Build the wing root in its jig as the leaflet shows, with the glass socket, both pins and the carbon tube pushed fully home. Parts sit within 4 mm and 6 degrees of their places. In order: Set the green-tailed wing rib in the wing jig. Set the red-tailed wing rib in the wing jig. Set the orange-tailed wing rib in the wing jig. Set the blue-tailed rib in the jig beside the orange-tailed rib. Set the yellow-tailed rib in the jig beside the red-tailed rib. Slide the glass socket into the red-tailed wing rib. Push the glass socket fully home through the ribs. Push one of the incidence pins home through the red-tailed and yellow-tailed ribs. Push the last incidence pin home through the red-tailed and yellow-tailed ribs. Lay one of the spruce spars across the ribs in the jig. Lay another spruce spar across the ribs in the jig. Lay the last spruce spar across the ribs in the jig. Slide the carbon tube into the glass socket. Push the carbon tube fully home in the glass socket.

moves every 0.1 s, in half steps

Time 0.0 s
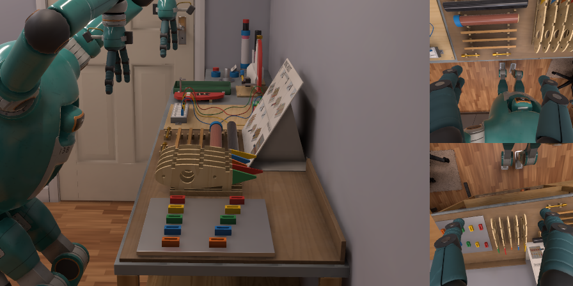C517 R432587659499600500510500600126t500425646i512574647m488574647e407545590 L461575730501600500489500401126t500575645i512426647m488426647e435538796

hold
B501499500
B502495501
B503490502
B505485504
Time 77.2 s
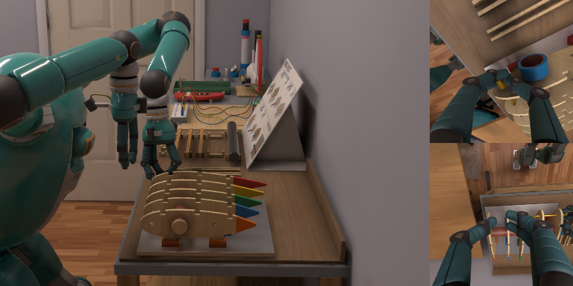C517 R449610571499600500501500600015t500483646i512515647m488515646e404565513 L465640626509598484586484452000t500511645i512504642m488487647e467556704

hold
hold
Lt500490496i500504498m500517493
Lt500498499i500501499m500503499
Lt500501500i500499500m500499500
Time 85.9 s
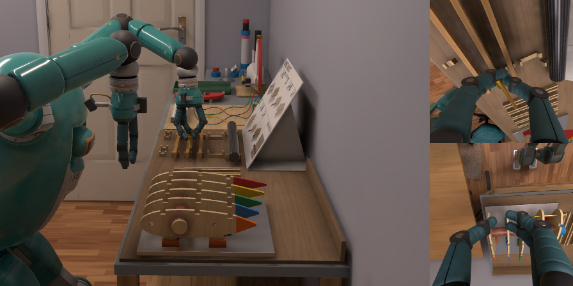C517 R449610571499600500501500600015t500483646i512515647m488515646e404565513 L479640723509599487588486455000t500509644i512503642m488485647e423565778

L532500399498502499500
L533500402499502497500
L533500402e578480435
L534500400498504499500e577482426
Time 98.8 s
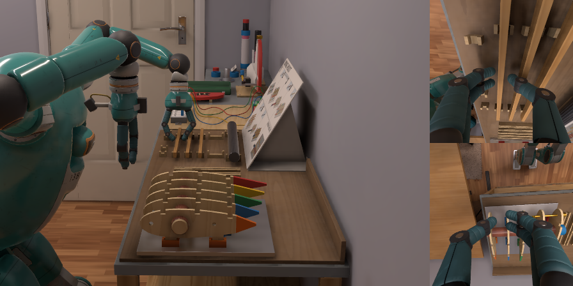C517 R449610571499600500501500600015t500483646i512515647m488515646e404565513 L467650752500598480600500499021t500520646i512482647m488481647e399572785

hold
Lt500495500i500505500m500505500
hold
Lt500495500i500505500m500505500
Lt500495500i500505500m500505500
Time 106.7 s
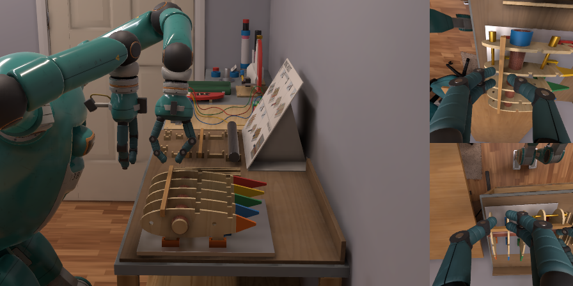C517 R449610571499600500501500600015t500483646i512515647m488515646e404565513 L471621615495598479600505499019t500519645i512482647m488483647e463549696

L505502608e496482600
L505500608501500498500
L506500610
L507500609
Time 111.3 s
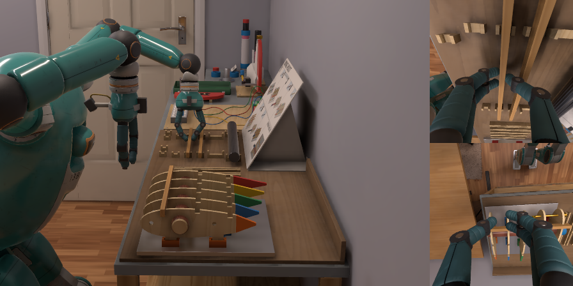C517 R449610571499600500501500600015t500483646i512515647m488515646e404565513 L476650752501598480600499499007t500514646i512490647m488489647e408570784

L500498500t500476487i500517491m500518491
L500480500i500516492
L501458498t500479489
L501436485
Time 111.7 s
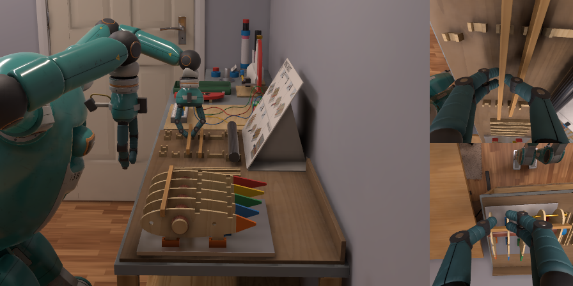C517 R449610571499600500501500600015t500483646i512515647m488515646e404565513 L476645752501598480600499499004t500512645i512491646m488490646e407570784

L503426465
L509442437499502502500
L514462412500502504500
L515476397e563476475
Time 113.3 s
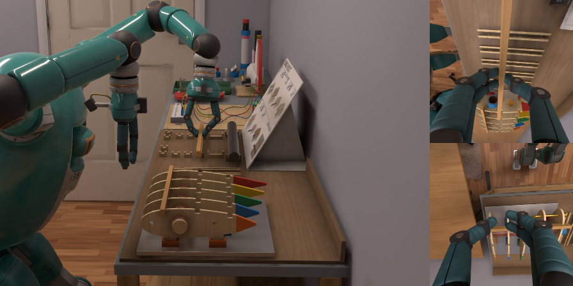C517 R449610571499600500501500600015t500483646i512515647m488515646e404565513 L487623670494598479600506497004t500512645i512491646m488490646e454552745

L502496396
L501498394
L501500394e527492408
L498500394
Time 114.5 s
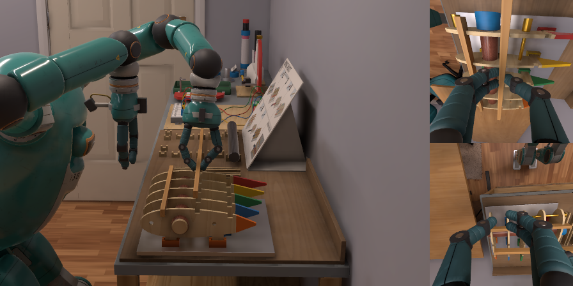C517 R449610571499600500501500600015t500483646i512515647m488515646e404565513 L488623606494598479600505497004t500512645i512491646m488490646e465557684

L500512459
L502508480
hold
L500500500
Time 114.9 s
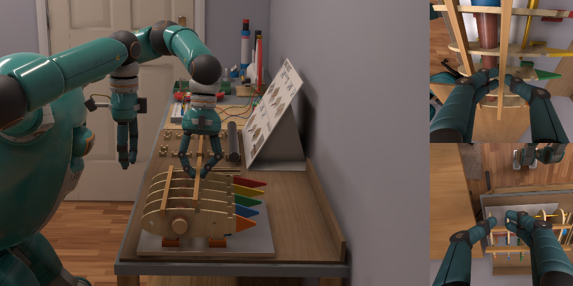C517 R449610571499600500501500600015t500483646i512515647m488515646e404565513 L488625598494598479600505497004t500512645i512491646m488490646e464560679

hold
L500500500499500502500
L502504501
L502510501499500502500
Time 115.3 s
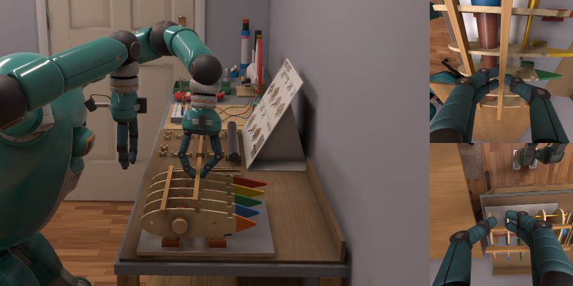C517 R449610571499600500501500600015t500483646i512515647m488515646e404565513 L488625598494597478600506497004t500512645i512491646m488490646e464560679

L502512501500498504500
L502512501
L503510499
L502510501
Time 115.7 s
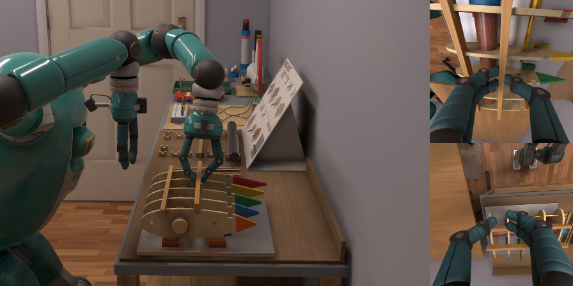C517 R449610571499600500501500600015t500483646i512515647m488515646e404565513 L488628598492597478600508498004t500512645i512491646m488490646e465562679

L500512500
L500512500
L500512500
L500510500
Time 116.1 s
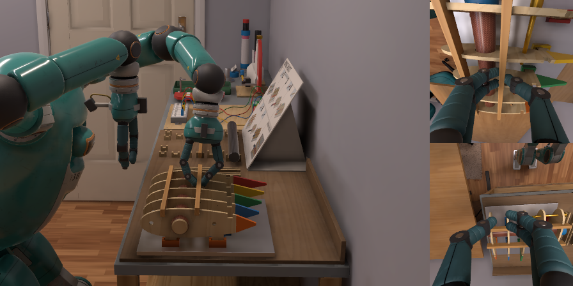C517 R449610571499600500501500600015t500483646i512515647m488515646e404565513 L489630599492597478600508498004t500512645i512491646m488491646e465563679

hold
hold
Lt500483492i500513494m500515493
Lt500493497i500505498m500506498
Lt500501500i500499500m500499500
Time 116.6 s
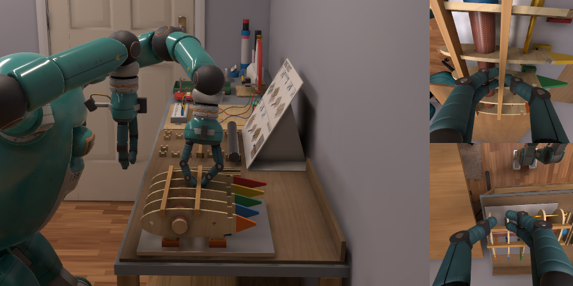C517 R449610571499600500501500600015t500483646i512515647m488515646e404565513 L489631599492597478600508498004t500512645i512491646m488490646e465564679

Lt500502500i500498500m500498500
Lt500503500i500497500m500497500
Lt500504500i500496500m500496500
Lt500505500i500495500m500495500
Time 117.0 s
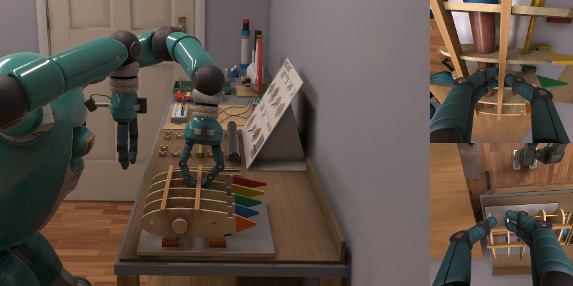C517 R449610571499600500501500600015t500483646i512515647m488515646e404565513 L489631599492597478600508498011t500515645i512487646m488487647e465564679

Lt500503500
L500496500i500497500
L500480500t500500501
L501462503m500499500
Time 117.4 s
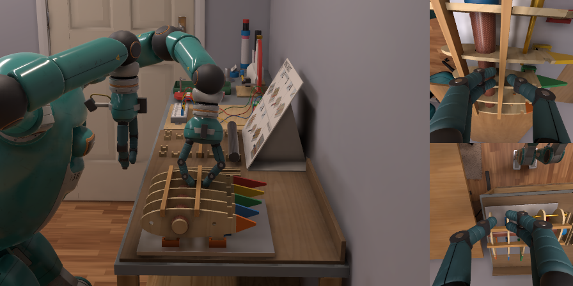C517 R449610571499600500501500600015t500483646i512515647m488515646e404565513 L489630599492597478600508498018t500518645i512483646m488483647e465563679

L501452519
L499454543e499462543
L499472572e504460573
L499490595501500498500
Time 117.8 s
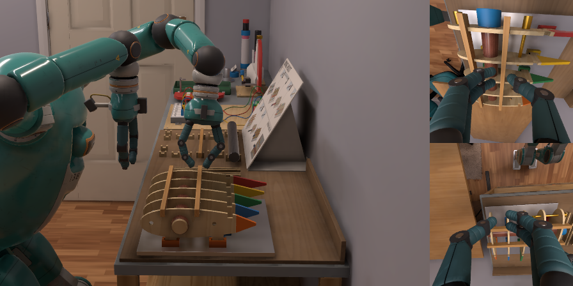C517 R449610571499600500501500600015t500483646i512515647m488515646e404565513 L488621608492597478600507498019t500518646i512483646m488483647e465555688

L500498605501500498500
L501500607501500498500
L498500608501500498500
L498500608
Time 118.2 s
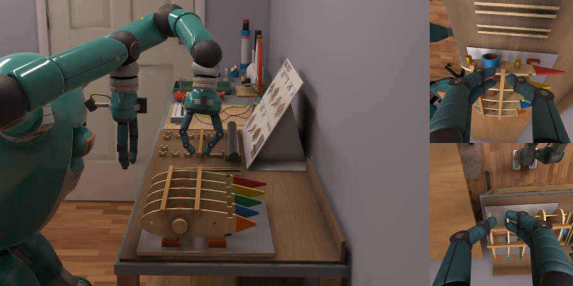C517 R449610571499600500501500600015t500483646i512515647m488515646e404565513 L488621631494597478600506499019t500518646i512483646m488483647e465551711

L500500609501500498500
L499502606
L500500609501502498500e468496592
L500500609
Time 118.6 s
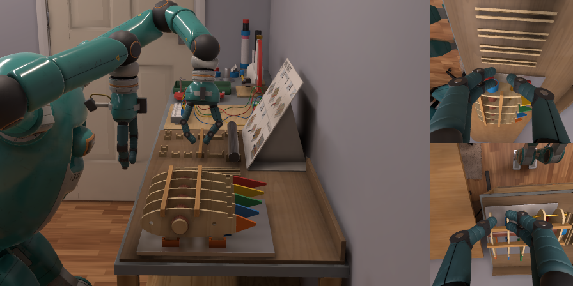C517 R449610571499600500501500600015t500483646i512515647m488515646e404565513 L487621655495597478600504498019t500518646i512483646m488482647e459550733

L499498606501500498500
L498502608
L500500609501500498500
L500500609504500497500e443510576
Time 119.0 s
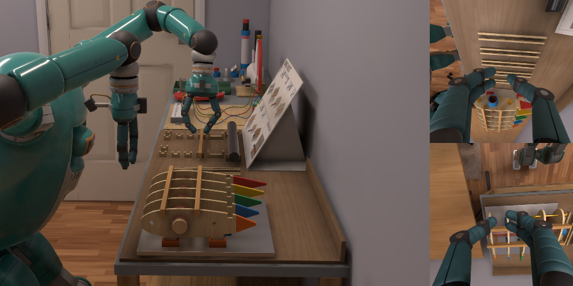C517 R449610571499600500501500600015t500483646i512515647m488515646e404565513 L486621678497597478600503498019t500518646i512483646m488482647e449553753

L498500608e443512567
L498500608501500498500e440518565
L500500609
L499502606502500496500
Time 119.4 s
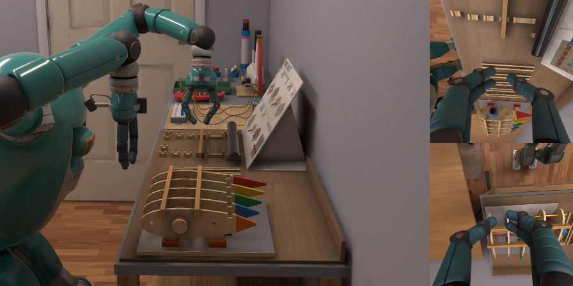C517 R449610571499600500501500600015t500483646i512515647m488515646e404565513 L486621699498598478600501498019t500518646i512483646m488482647e435557767

L499508602
L499516599
L500526596
L501534594
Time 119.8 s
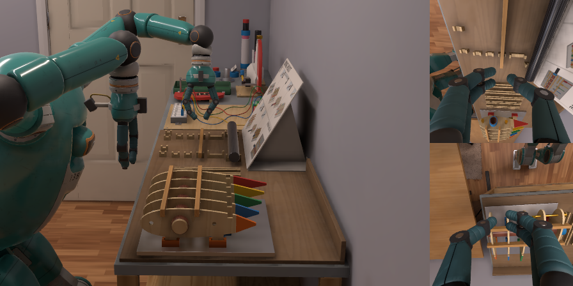C517 R449610571499600500501500600015t500483646i512515647m488515646e404565513 L485624722500598479600500498019t500518646i512483646m488482647e424563776

L502544590
L501550582
L503552579
L502550572
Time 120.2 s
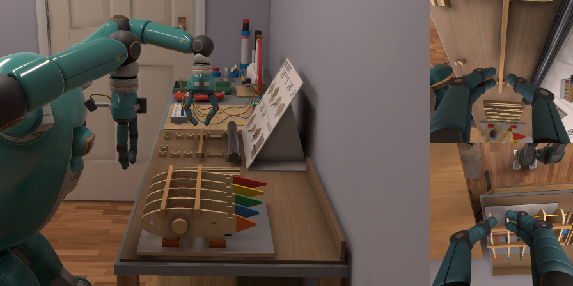C517 R449610571499600500501500600015t500483646i512515647m488515646e404565513 L485634741499598479600500498019t500518646i512483646m488482647e417567780

L501542557
L500530538
L501516519
hold
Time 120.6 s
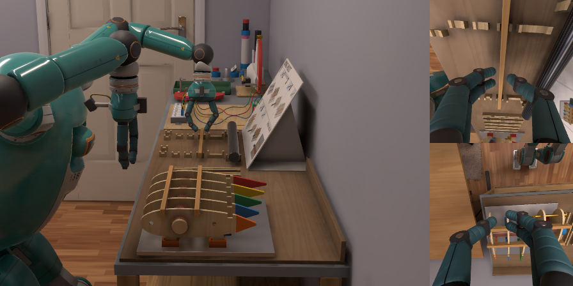C517 R449610571499600500501500600015t500483646i512515647m488515646e404565513 L485642752499598480600500498019t500518646i512483646m488482647e416569781

L500500500
hold
hold
L501510498
L499524497499500502500
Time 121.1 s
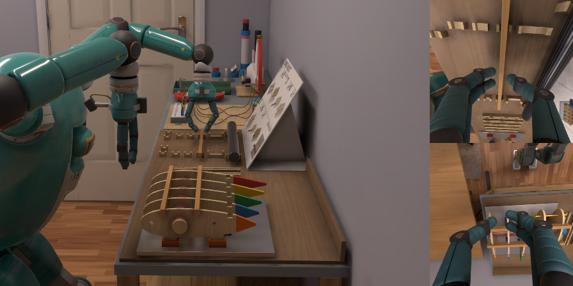C517 R449610571499600500501500600015t500483646i512515647m488515646e404565513 L485642752500598480600500498019t500518646i512483646m488482647e416569781

L499528497e512496495
L500524500499500502500
L500520500
L500520500
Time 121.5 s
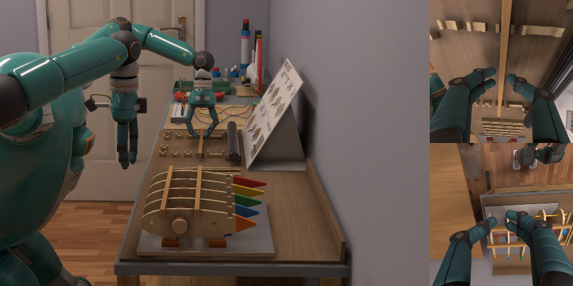C517 R449610571499600500501500600015t500483646i512515647m488515646e404565513 L485648752498598479600502498019t500518646i512483646m488482647e418569781

L500512500
L500504500
hold
L500500500
Lt500496500i500503500m500504500
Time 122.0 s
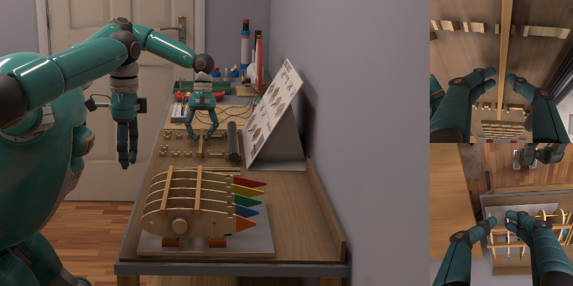C517 R449610571499600500501500600015t500483646i512515647m488515646e404565513 L485650752498598479600501498018t500518646i512483646m488483647e418569781

Lt500494500i500504500m500505500
Lt500494500i500504500m500505500
Lt500494500i500505500m500506500
Lt500494500i500505500m500506500
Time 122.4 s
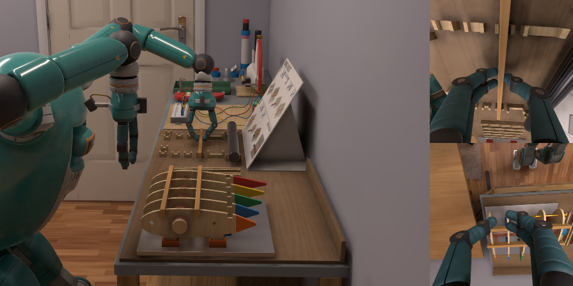C517 R449610571499600500501500600015t500483646i512515647m488515646e404565513 L485650752498598479600501498007t500512646i512487647m488488647e418569781

Lt500499499i500505500m500501499
Lt500494497i500503499m500504498
Lt500486493i500509496m500511495
Lt500478488i500514492m500517492
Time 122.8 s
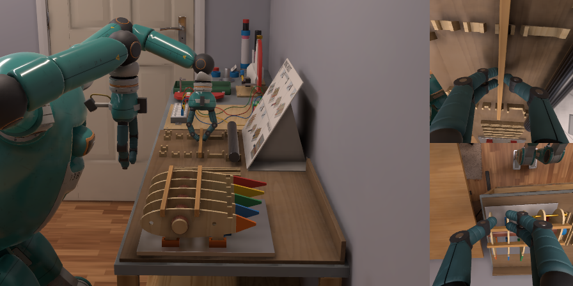C517 R449610571499600500501500600015t500483646i512515647m488515646e404565513 L485650752498598479600501498005t500511645i512489647m488489647e418569781

Lt500476487i500517492m500519491
L500498500
L500482500t500478488
L501460498
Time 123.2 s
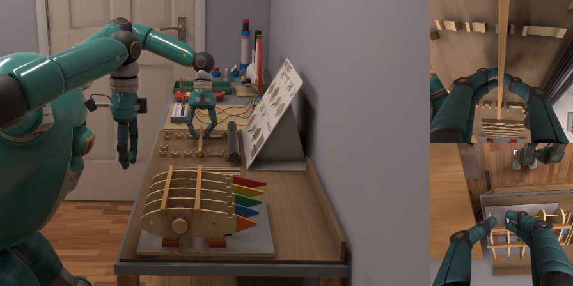C517 R449610571499600500501500600015t500483646i512515647m488515646e404565513 L485647752498598479600502498004t500510645i512489646m488489646e418569781

L503438486
L506428467
L515440438
L523462412501500503500
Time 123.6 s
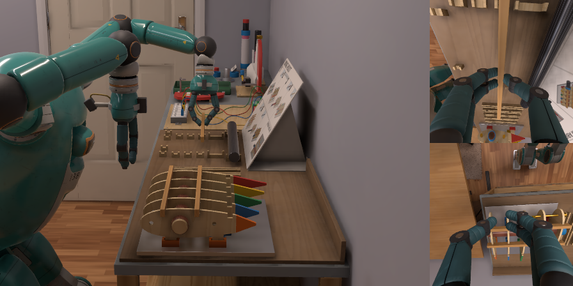C517 R449610571499600500501500600015t500483646i512515647m488515646e404565513 L488634742498598479600501498004t500510645i512489646m488489646e419566780

L525480400e561478467
L526486398e562474461
L527486396499500502500e564480457
L524488397e564484453
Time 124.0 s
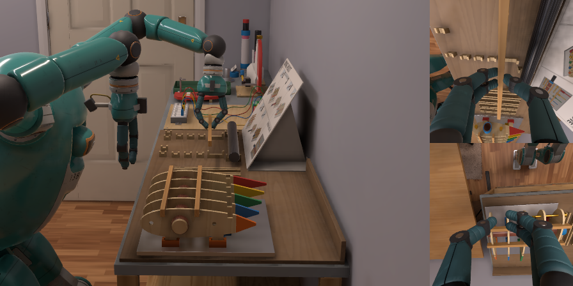C517 R449610571499600500501500600015t500483646i512515647m488515646e404565513 L494631720496598480600503498004t500510645i512489646m488489646e433562772

L524488397499500502500e563482447
L527486396499500502500
L525486395
L524488397499500502500
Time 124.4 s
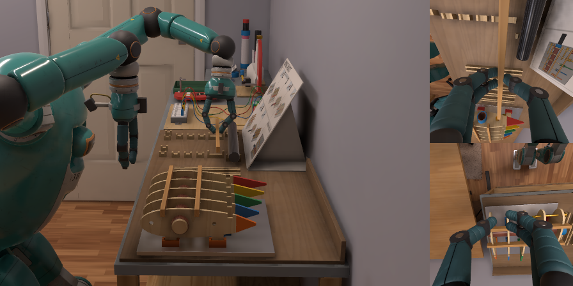C517 R449610571499600500501500600015t500483646i512515647m488515646e404565513 L499628697495598480600505498004t500510645i512489646m488489646e447558759

L521488398499502502500
L520490395499502502500e551488423
L517492393e547488418
L514494394e541494420
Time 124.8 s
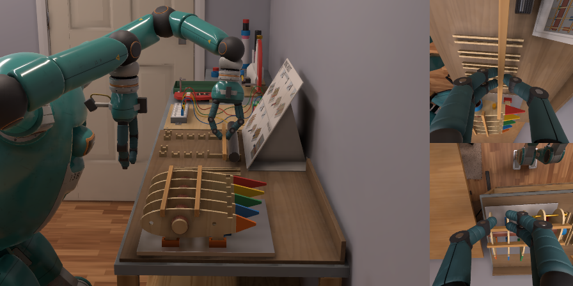C517 R449610571499600500501500600015t500483646i512515647m488515646e404565513 L504625674494598480600506497004t500510645i512489646m488489646e458556742

L510496394e536496417
L508496393
L504498393
L501500394
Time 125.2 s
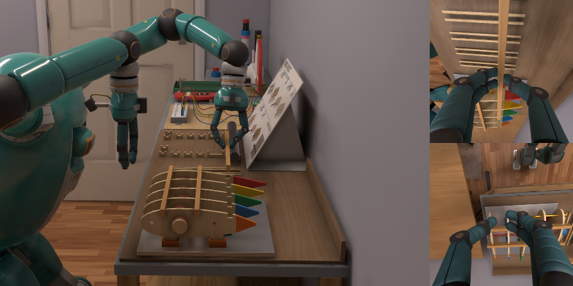C517 R449610571499600500501500600015t500483646i512515647m488515646e404565513 L506625651494598480600506497004t500510645i512489646m488489646e465556723

L498502394
L498502394
L499502393
L499502393
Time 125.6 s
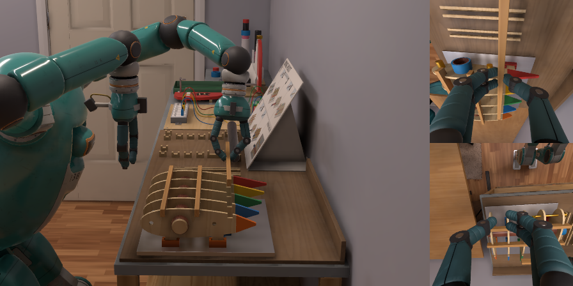C517 R449610571499600500501500600015t500483646i512515647m488515646e404565513 L506625627494598480600506497004t500510645i512489646m488489646e468559703

L498502394
L500502400
L498504410
L498508424
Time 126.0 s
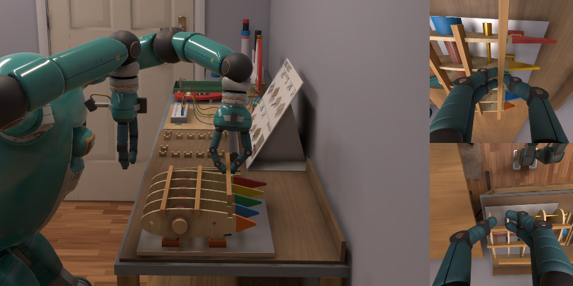C517 R449610571499600500501500600015t500483646i512515647m488515646e404565513 L506626606494598480600505497004t500510645i512489646m488489646e466565680

L499512443497498501500
L500514459
L501510478500500500500
hold
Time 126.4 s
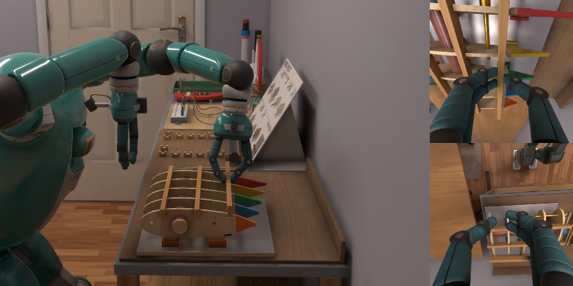C517 R449610571499600500501500600015t500483646i512515647m488515646e404565513 L506628598494598479600506498004t500510645i512489646m488489646e462571668

hold
Lt500479489i500517492
hold
hold
L500502500
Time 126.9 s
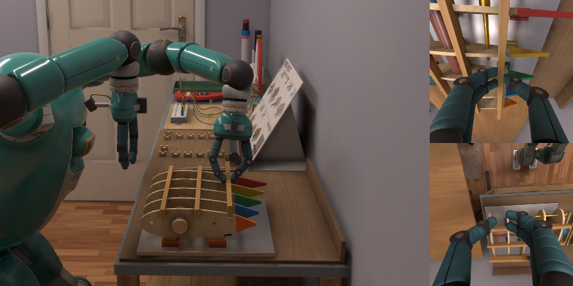C517 R449610571499600500501500600015t500483646i512515647m488515646e404565513 L506628599494598479600506498004t500510645i512489646m488489646e462571668

L503506499498500499500
L503510499
L502510501498500499500
L502512501
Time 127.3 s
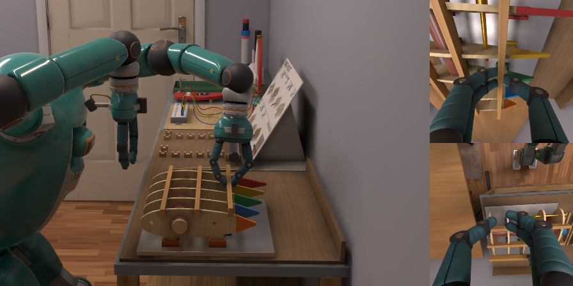C517 R449610571499600500501500600015t500483646i512515647m488515646e404565513 L506630599495597478600505498004t500510645i512489646m488489646e463572669

L502512501
L500512500
L500512500
L500512500
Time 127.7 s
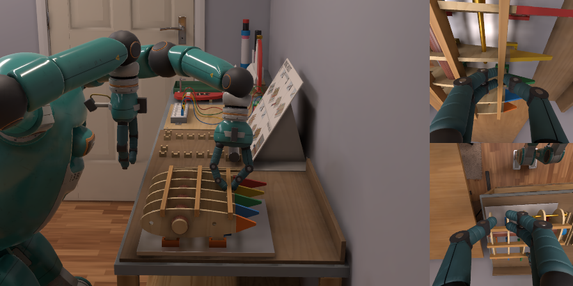C517 R449610571499600500501500600015t500483646i512515647m488515646e404565513 L507633599494597478600505498004t500510645i512489646m488489646e464573670

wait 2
Lt500484492i500513494m500514494
Lt500494498i500505498m500505498
Lt500501500i500499500m500499500
Lt500502500i500498500m500498500
Lt500503500i500497500m500497500
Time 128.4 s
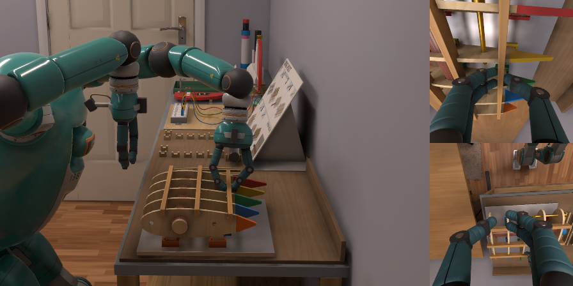C517 R449610571499600500501500600015t500483646i512515647m488515646e404565513 L506633599495597478600505498008t500512645i512487646m488487647e464573670

Lt500504500i500496500m500496500
Lt500513500i500488500m500489500
Lt500516500i500486500m500486500
hold
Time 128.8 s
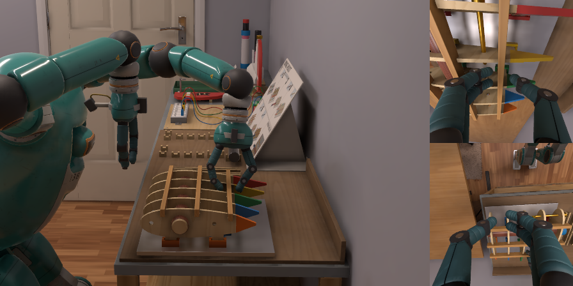C517 R449610571499600500501500600015t500483646i512515647m488515646e404565513 L506633599495597478600505498033t500526646i512475646m488476647e464573670

hold
hold
hold
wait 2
L500496500
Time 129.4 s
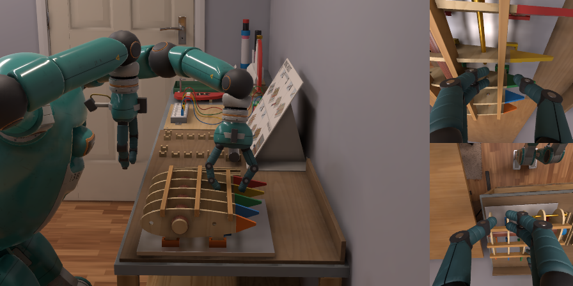C517 R449610571499600500501500600015t500483646i512515647m488515646e404565513 L506633599495597478600505498041t500530646i512472646m488471647e464573670

L500480500
L501464503
L501454519
L501454539
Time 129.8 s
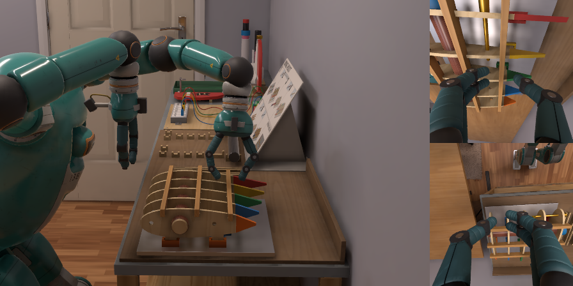C517 R449610571499600500501500600015t500483646i512515647m488515646e404565513 L507625601495597478600505498041t500530646i512471646m488471647e464569671

L503470565502500496500e514448578
L502490588503500495500e516446597
L503498599502500496500
L504502602502498496500
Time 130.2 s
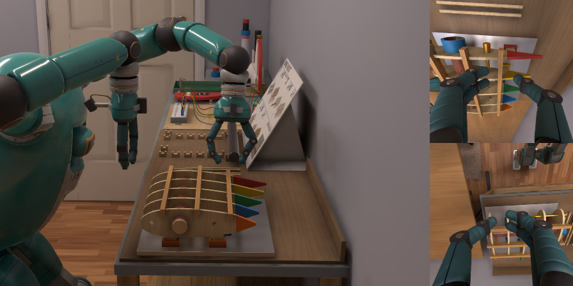C517 R449610571499600500501500600015t500483646i512515647m488515646e404565513 L507623620498598479600502498041t500530646i512471646m488471647e467559691

L503500604501498494500
L503500604503500495500
L502500601503500495500
L502500601503500495500
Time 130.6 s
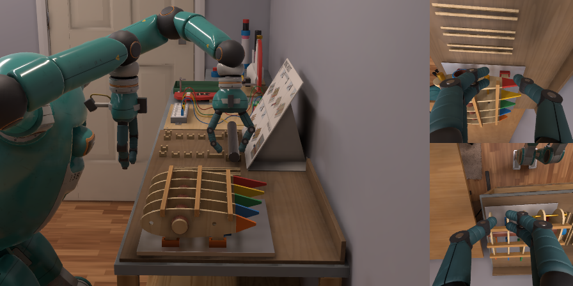C517 R449610571499600500501500600015t500483646i512515647m488515646e404565513 L507623640502598480600497499041t500530646i512471646m488471647e466554713

L504500602503500495500
L503500604502500496500
L503500604502498496500e471490580
L503502604503498495500
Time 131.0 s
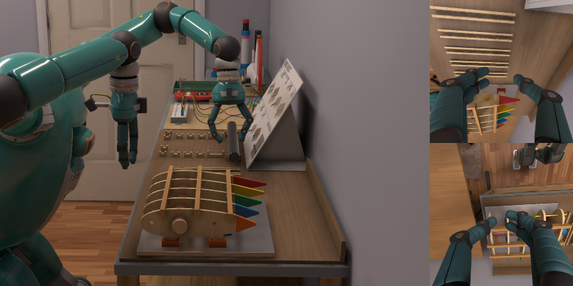C517 R449610571499600500501500600015t500483646i512515647m488515646e404565513 L507623666507598481600493500041t500530646i512471646m488471647e461552732

L502500601503500495500
L501500603503500495500
L504500602503498495500
L503500604503498495500
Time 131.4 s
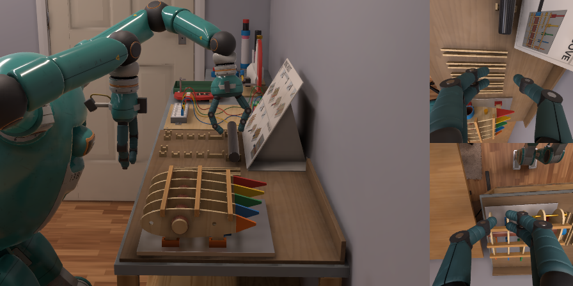C517 R449610571499600500501500600015t500483646i512515647m488515646e404565513 L508623688511598483599489501041t500530646i512471646m488471647e452553749

L503500604503500495500
L504500602503500495500e454508555
L502502601503498495500
L502502601504498493500
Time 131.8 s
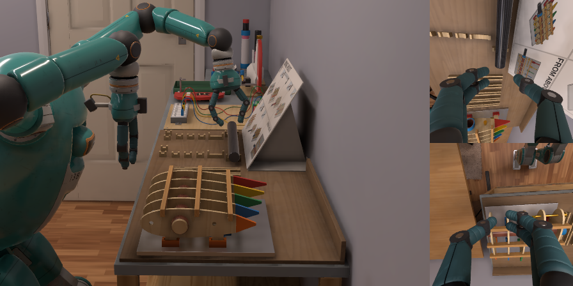C517 R449610571499600500501500600015t500483646i512515647m488515646e404565513 L508623711515598485599485501041t500530646i512471646m488471647e442555762

L503506599504500493500
L502510597
L502516592
L502522592e471516525
